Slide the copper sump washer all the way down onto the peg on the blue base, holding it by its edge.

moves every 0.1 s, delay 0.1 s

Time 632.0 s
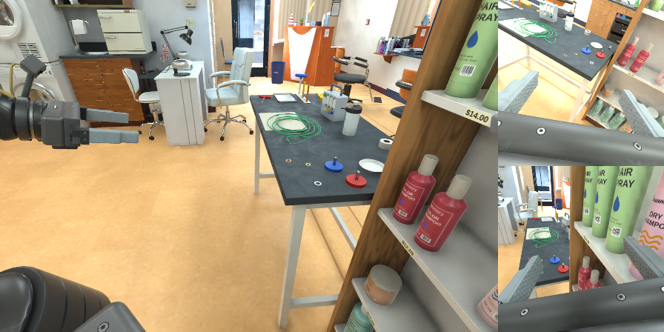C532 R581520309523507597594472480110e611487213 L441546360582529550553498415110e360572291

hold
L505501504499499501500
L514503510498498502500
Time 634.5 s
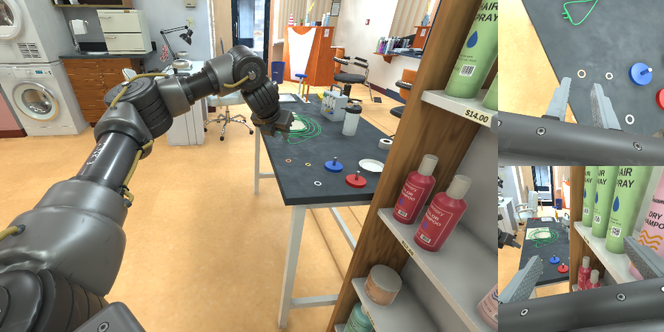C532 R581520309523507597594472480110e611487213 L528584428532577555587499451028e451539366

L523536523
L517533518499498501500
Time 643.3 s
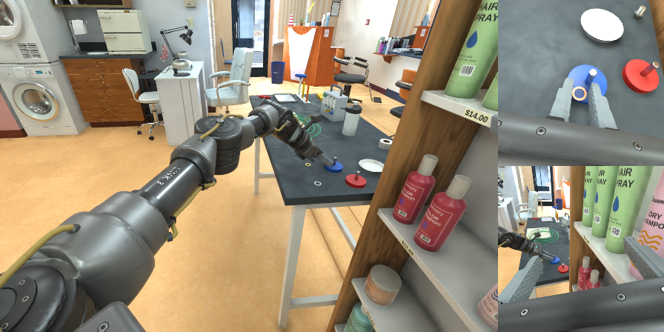C532 R581520309523507597594472480110e611487213 L568605427579561507509500400022e482557363

hold
L500501500500500500497
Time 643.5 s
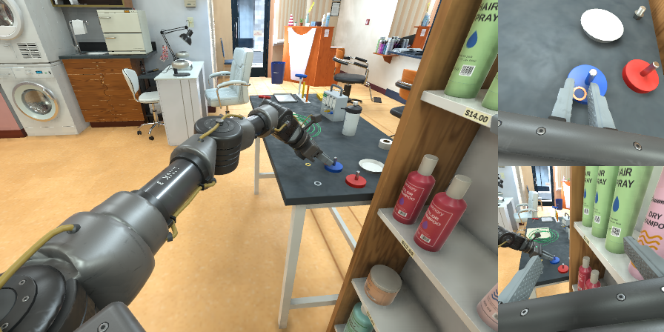C532 R581520309523507597594472480110e611487213 L568605427579561507509500400019e482557363

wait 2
L500501500500500501496
L500501500500500501508
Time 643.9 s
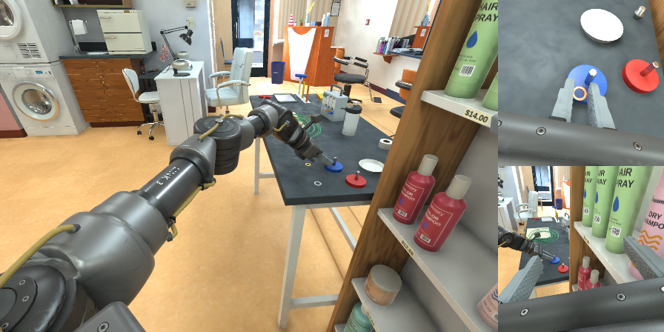C532 R581520309523507597594472480110e611487213 L568605427579561507509500400019e482557363

hold
hold
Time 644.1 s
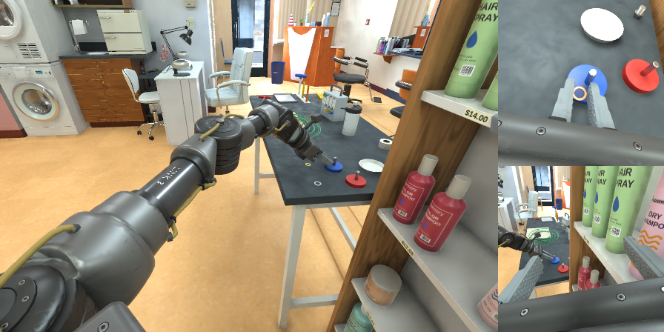C532 R581520309523507597594472480110e611487213 L568605427578562507509500400019e482557363

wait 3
L500496500
L499490500
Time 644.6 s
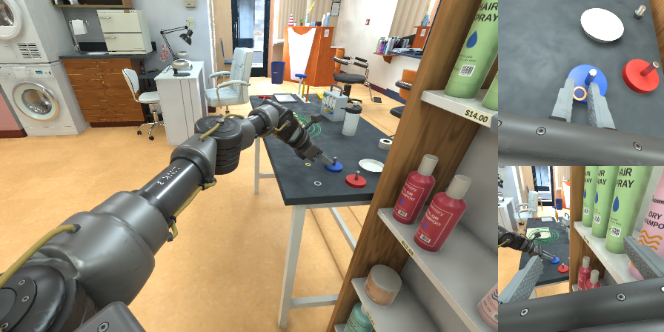C532 R581520309523507597594472480110e611487213 L568605426578562507509500400019e482556363

L499482500
L500478500
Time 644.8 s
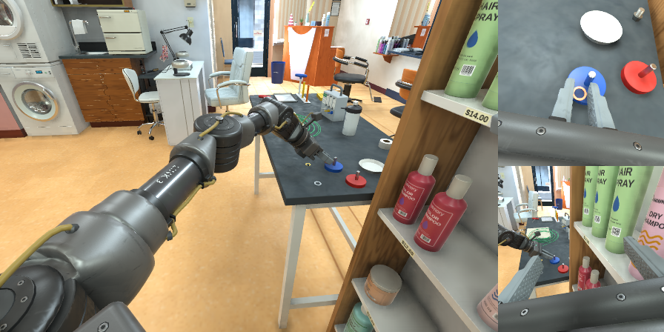C532 R581520309523507597594472480110e611487212 L568603426578562507509500400019e482555363

L502479499
L504484498
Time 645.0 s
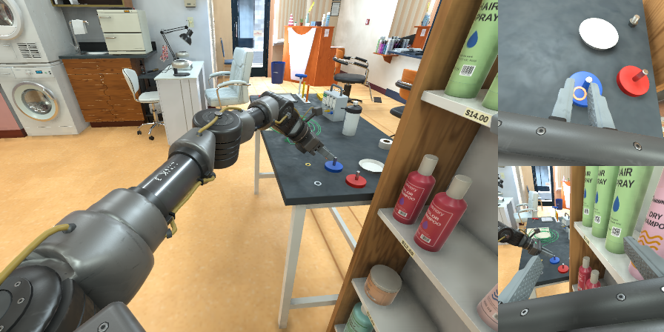C532 R581520309523507597594472480110e611487213 L568598427578562507509500400019e482553363

L508490497
L512495496
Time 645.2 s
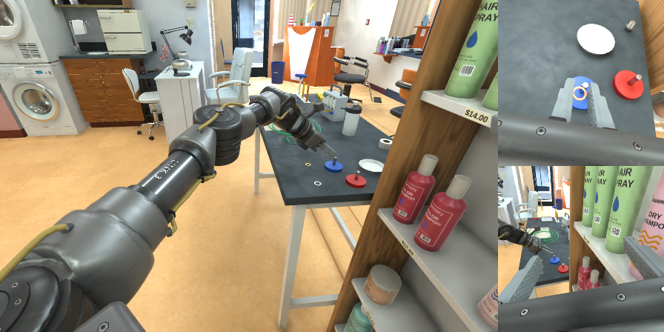C532 R581520309523507597594472480110e611487213 L569595426578562507509500400019e483551363

L512499496
L509502497
